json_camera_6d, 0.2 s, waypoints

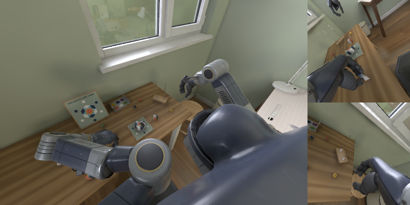R 184 -54 611, 0 69 72, -30 -69 66, 23, tips 15 28 125, 24 66 125, 7 66 125, -10 40 66, -21 39 59. L -204 222 502, 0 69 72, -73 50 -48, 11, tips 15 -33 125, 24 -59 126, 6 -59 126, -10 -40 62, -21 -40 56. Base. Camera 1327, 0 -69 -72
{"right": {"position": [0.184, -0.054, 0.611], "rotation": [-0.953, 0.221, -0.210, -0.304, -0.689, 0.658], "gripper": 0.023, "thumb": [0.015, 0.028, 0.125], "index": [0.024, 0.066, 0.125], "middle": [0.007, 0.066, 0.125], "ring": [-0.010, 0.040, 0.066], "little": [-0.021, 0.039, 0.059]}, "left": {"position": [-0.204, 0.222, 0.502], "rotation": [0.688, 0.524, -0.502, -0.725, 0.496, -0.477], "gripper": 0.011, "thumb": [0.015, -0.033, 0.125], "index": [0.024, -0.059, 0.126], "middle": [0.006, -0.059, 0.126], "ring": [-0.010, -0.040, 0.062], "little": [-0.021, -0.040, 0.056]}, "base": [0.000, 0.000, 0.000]}

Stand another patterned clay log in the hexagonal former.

{"right": {"position": [0.184, -0.054, 0.611], "rotation": [-0.953, 0.221, -0.210, -0.304, -0.689, 0.658], "gripper": 0.023, "thumb": [0.015, 0.027, 0.125], "index": [0.024, 0.066, 0.125], "middle": [0.007, 0.066, 0.125], "ring": [-0.010, 0.040, 0.066], "little": [-0.021, 0.040, 0.059]}, "left": {"position": [-0.192, 0.184, 0.483], "rotation": [0.804, 0.429, -0.412, -0.595, 0.579, -0.558], "gripper": 0.000, "thumb": [0.016, -0.044, 0.122], "index": [0.022, -0.052, 0.123], "middle": [0.006, -0.054, 0.123], "ring": [-0.010, -0.040, 0.059], "little": [-0.021, -0.040, 0.054]}, "base": [0.000, 0.000, 0.000]}
